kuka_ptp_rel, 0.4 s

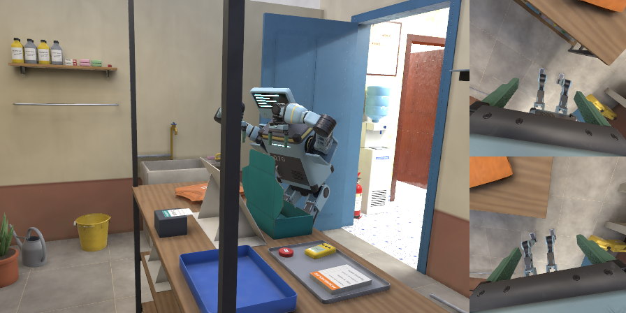R joints 157 44 -89 115 -56 101 -105, 393 -180 257, 0 0 -100, 0 -100 0, 110. L joints 154 36 -80 120 -53 100 -91, 343 126 259, 0 0 -100, 0 -100 0, 110. Torso joints 337. Base. Camera 1937 1509 560, -66 -73 -18, -74 67 3

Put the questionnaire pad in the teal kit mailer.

R: PTP_REL {A1 -0.04, A2 -0.06, A3 -0.03, A4 -0.10, A5 -0.04, A6 0.00, A7 -0.05}
L: PTP_REL {A1 -0.06, A2 0.03, A3 -0.03, A4 -0.05, A5 -0.05, A6 0.02, A7 -0.09}
SET_base({forward 11.8, left 67.4, turn_left -2.10})
